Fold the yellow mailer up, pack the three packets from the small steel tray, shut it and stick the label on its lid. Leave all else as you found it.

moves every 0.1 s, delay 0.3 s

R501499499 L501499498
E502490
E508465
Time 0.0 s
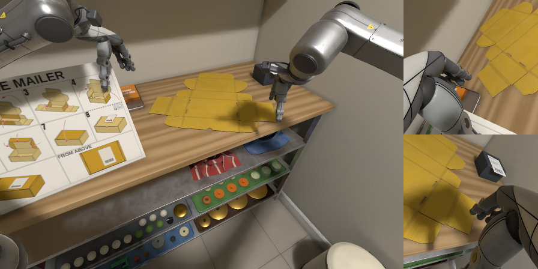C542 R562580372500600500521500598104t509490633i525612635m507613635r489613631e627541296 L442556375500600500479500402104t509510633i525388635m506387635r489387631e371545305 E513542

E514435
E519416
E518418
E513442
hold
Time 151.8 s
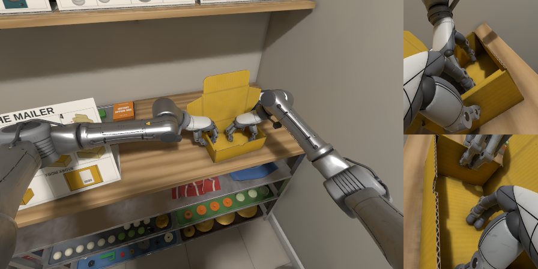C544 R546642389499600501402499518066t512508633i526590635m507590634r489544569e599603306 L509633375519598508409521465005t517458631i526437634m507436633r489453560e400580321 E505544

L504505500497500506500t501478491i497514494m498513494
L505509501495499511500t501480492i499512495m499511495
L505512501495499513500t500481493i499511495m500509495
L505516501495499512500t500482493i499509496m500508496
L503520501496500508500t501481492i499507497m500505498
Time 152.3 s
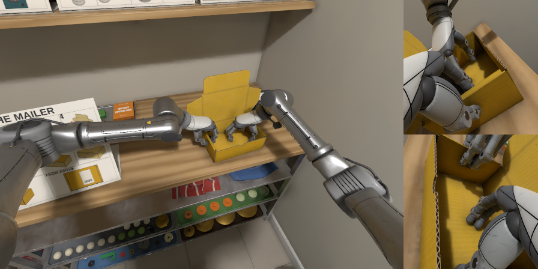C544 R546642389499600501402499518066t512508633i526590635m507590634r489544569e599603307 L510633375517598507408518465003t517458632i524439634m506439633r489453560e402579323 E505544

L502520501498500504500t502480492i500505498m500504499
L501518500t502481493
L501519500t502481493
L500519500t502481493i499504499
Lt502481493
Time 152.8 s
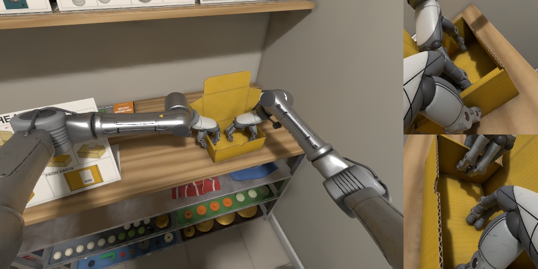C544 R545642389499600501402499518066t512508633i525590635m507590635r489544569e599603307 L510636376501600501407501464004t517461632i524441633m506441632r489453559e409575328 E505544

Lt502481493
Lt502481494
Lt502481494m500502500
Lt502481494
L500516499t502480493
R502513498 L500513499t502480493
R501510498 L500509499t502480493
R501506498 L500506499t502480493
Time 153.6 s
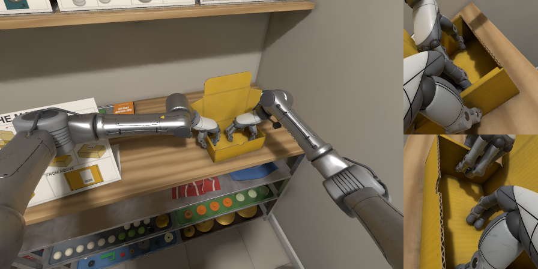C544 R545642390499600501402499517066t512508633i525590635m507590635r489544569e598603308 L510637377500600502407501464005t516463633i524442633m507441632r489453558e410576329 E505544

R500503498 L499502500t502481493
R496502500499502500500 L496502504498501499500t502481493
R492502503500504500500 L491502510499503499500t502481493m499503498
R486502507500507500500 L484502517499506499500t501481493
R482502510500509500500 L479503523499508499500t501482493
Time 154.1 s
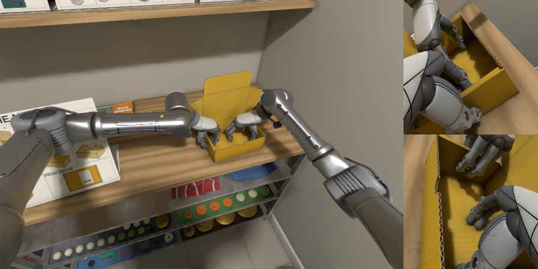C544 R545641388499600500402499518066t512508633i525590635m507590635r489544569e599603306 L510636375500600501407500464005t517462633i525441633m507441633r489453559e408575327 E505544

R480502512500510500500 L475503527499509500500t501482493i499505498
R478502513500510500500 L473503528499510500500t501482493
R479502513500510500500 L475503528498509499500t501482493
R480502512500509500500 L477503525498508499500t501481493i499507498m500506498
R484502510500508500500 L482503520499507499500t501481493
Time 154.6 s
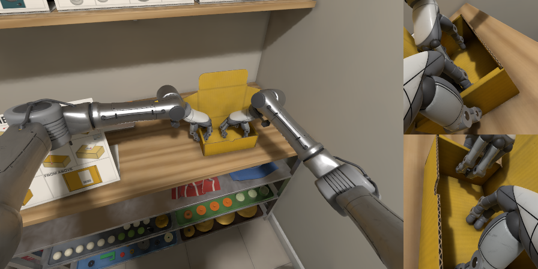C544 R537641393499600500405499532065t512509633i526591635m507590635r489544569e594604307 L501636385499600501402500478005t517461633i525440633m506440632r489453559e408571328 E505544

R488502507500506500500 L486503515499505500500t501480493
L492503508t501480493
L496503502498500500500t501481493
R499502499 Lt501481493
L498503500t501481493i499507497
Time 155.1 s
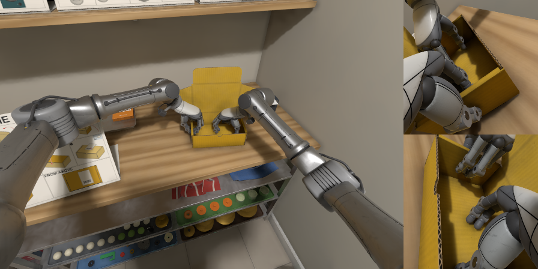C544 R529641398499600500411499545065t512509633i526591635m507590635r489544569e586603309 L492636396500600501400500492004t517461633i525441634m506440633r489453559e412570329 E505544

Lt501481493
L498500500t501481493
L498498500t501485495i499505498m500504498
L498497500t500495498i500502499m500502499
R500501498 L499496499t500501500i499500500m500500499
R501491498 L500495498i500499500m500499500
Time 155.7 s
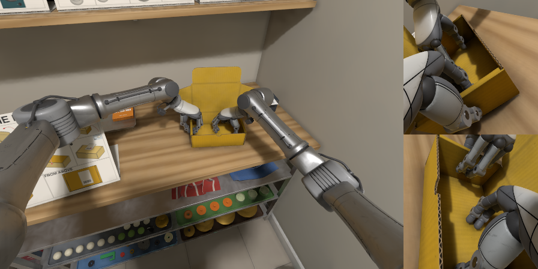C544 R529641398499600501411499545065t512509633i526591635m507590635r489544569e586603309 L492636396500600501400500492004t517461633i525440634m506440633r489453560e412570329 E505544

R501479498 L500495498i500501500m500501500e503496502
R500464499i500501500m500501500r500499502 L500496498i501500500m499500500
R500456498 L500495498t500502500i500498500m500498500
R505456493 L500487498t499504500i500495500m500495500
R511460487 L500476499t499505500
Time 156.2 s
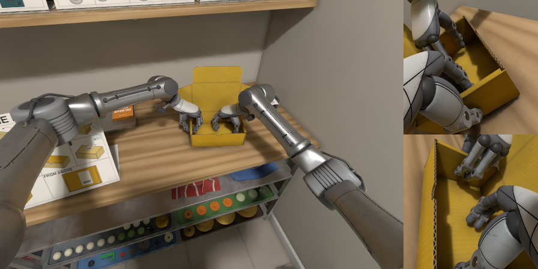C544 R529636398499600500411499545064t512510633i526591635m507591636r489544569e587602309 L491635395500600500400500491008t516463634i525439634m507439634r489453560e412569329 E505544

R518467478 L501465499t500503500i500496500m500496500r500501503
R526475470499501500500 L501461495500500499500i500497501m500497501r500503506
R533487464499505500500 L499472476501500496500t499504500i500493501m500494501r500503507e479489493
R537496461499508500500 L496488457501500493500t499508501i501490501m500491502r500502507e462497482
R538501460499510500500 L494497446500500490500t498510500i501489500m500489501
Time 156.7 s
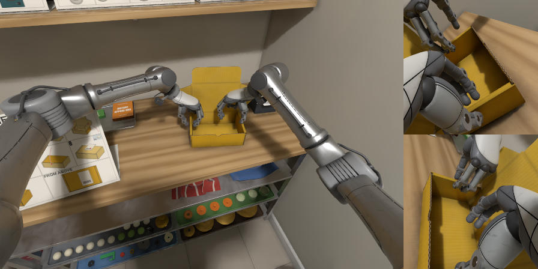C544 R534616391499600501411499545065t512510633i526592635m507592635r489543571e594597310 L491624395501600500400501491018t516468634i525434634m506433634r489454562e410564329 E505544

R538502461499511500500 L494497445500500489500t498511500i500489500m500488500r500500503
R539502461499512500500 L494498446500500489500t498511500i500489500m500488500
R539503461499512500500 L495499446500500490500t498511500i500489500m500489500r500500501
R540503461499511500500 L495498446500500490500t498511500i500489500m500489500e466504470
R539502461499511500500 L493498446500500490500t498511500i500489500m500489500e469501470
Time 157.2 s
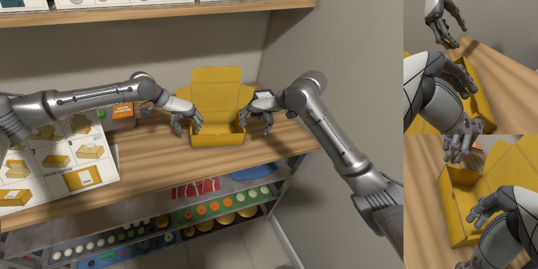C544 R554614373499600501419499559065t512510633i526592635m507592635r489543571e612605295 L490617373515599502402515491045t514480634i526419635m506418635r489456570e392562319 E505544

R539502460499511500500 L488499450500500491500t498511500i500489500m500489500e470501468
R539502460499511499500 L481500455500500492500i500493500e471498466
R539502461499511499500 L471501462500499494500m500497500
R539502461499512500500 L463501468500498495500
R539502461499512500500 L457502472499498496500
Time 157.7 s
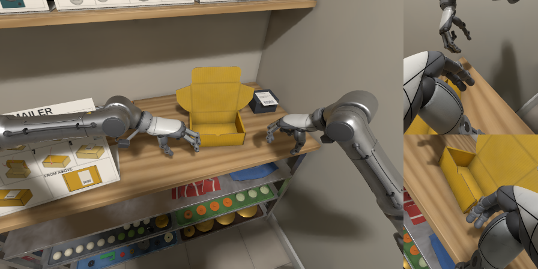C544 R574615353499600501433498574065t512510633i526592635m507592635r489543571e627611273 L486616347531595504405531491080t511497634i526401635m507400635r489457571e373563303 E505544

R539502460499511500500e513502451 L454502474499498497500
R538502461499511500500 L452502476499498498500
R536502463499511500500 L451502476500498499500
R523501476499507499500 L451502476500499498500
R509500490 L451502476499499498500
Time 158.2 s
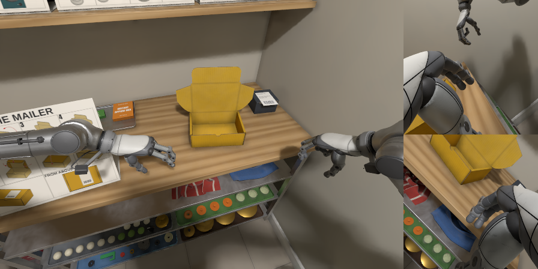C544 R594616334499600501449498586065t512510633i526592635m507592635r489543571e638612247 L466617332538592506409539487084t510500634i526399635m507399635r489456571e358554280 E505544

R502500499 L451502477499498498500
L454502479499498498500
L471500486500499499500
hold
hold
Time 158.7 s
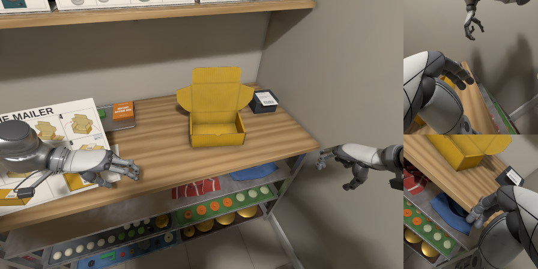C544 R602616326500600500457499590065t512510633i526592635m507592635r489543571e640612234 L441618320541591508411542484084t510500634i526399635m507399635r489457571e352540257 E505544

hold
hold
hold
R500500499 L499499497
R501500500 L499498496
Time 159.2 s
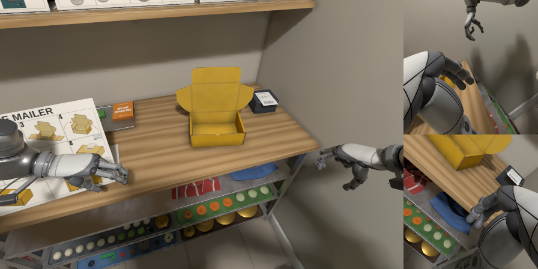C544 R602616326500600500457500590065t512510633i526592635m507592635r489543571e640612234 L436618317542591508411542484084t510500634i526399635m507399635r489457571e352534254 E505544

R501500501
hold
hold
hold
E506499
E524498
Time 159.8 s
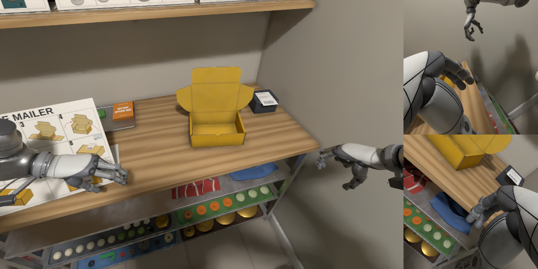C544 R602616327500600500457500590065t512510633i526592635m507592635r489543571e640612235 L436617317542591508411542484084t510500634i526399635m507399635r489457571e353533253 E505544

E552495
E585493
E615490
E639488
L499499499 E653486
E658486
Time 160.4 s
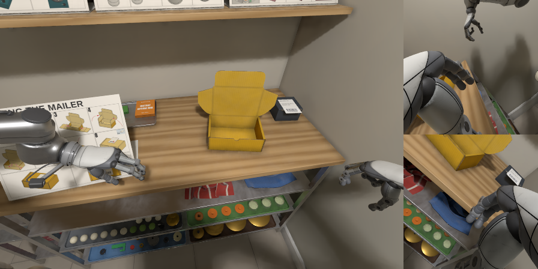C543 R618617308500600500473500596065t512510633i526592635m507592635r489543571e639612211 L452618327542591501409542499084t510500634i526399635m507399635r489457571e359533279 E515543

E652486
E636488
E610490
R499499499 E577493
hold
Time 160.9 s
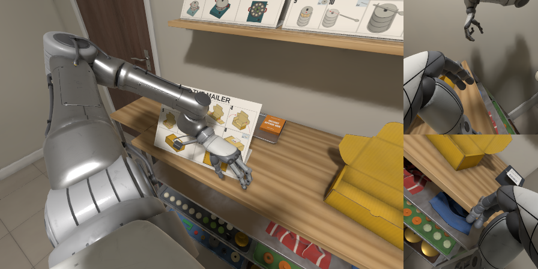C539 R641618206500600500548500588065t512510633i526592635m507592635r489543571e589614121 L536619335531591471435542563084t510500634i526399635m507399635r489457571e435535365 E559539

hold
hold
hold
hold
hold
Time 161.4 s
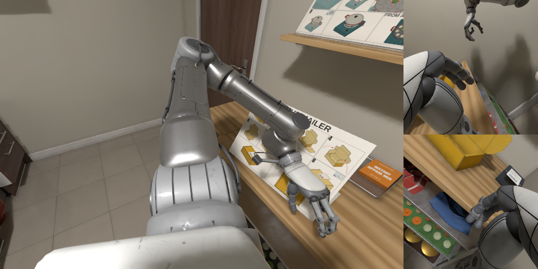C537 R621619153500600500579500562065t512510633i526592635m507592635r489543571e539615096 L576620313517591461465542583084t510500634i526399635m507399635r489456571e496536381 E583537

hold
R499498499
R499494499e501496502 L499494500e501495500
R499486500e501489502 L499486500e501487500
R499479500e501481501 L499478500e501480500
R499474499e502476499 L498473499e500476500
R499472499e503475499 L498472499e500475499
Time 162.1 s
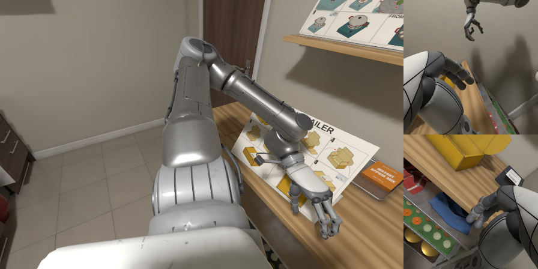C537 R620619152500600500579500561065t512510633i526592635m507592635r489543571e539615096 L576620313516591461465542584084t510500634i526399635m507399635r489457571e497536381 E583537

R499474500e503476499 L499474499e500477500
R499478500e501478500 L499477500e501481500
R499478500e500478500 L499478500e500481501
R499478499e500478500 L499478500e501480501
R499478499e500479500 L499478500e501480500
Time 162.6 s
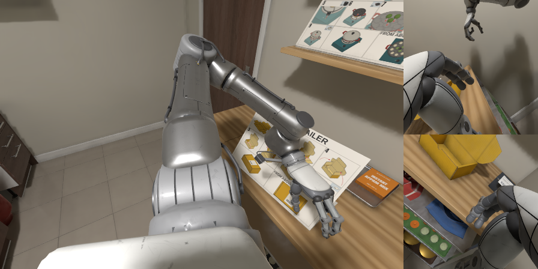C537 R621617152500600500579500561065t512510633i526592635m507592635r489543571e540615096 L576618313516591461465542584084t510500634i526399635m507399635r489456571e497535381 E583537

R499479499e500480500 L499479500e501481500
R499481500e499481501 L498481499e501483501
R499487500e497484502 L499486499e501488502
hold
hold
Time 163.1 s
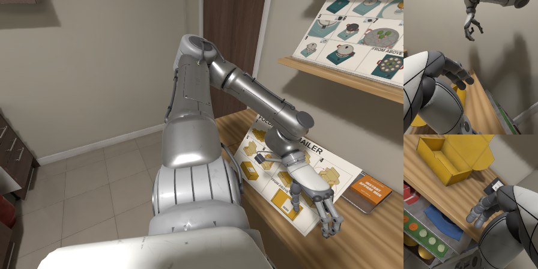C537 R621617152500600500579500561065t512510633i526592635m507592635r489543571e539615096 L576619313516591461465542584084t510500634i526399635m507399635r489457571e497535381 E583537

R499499500
hold
hold
B500500501
L498499500 B502503506
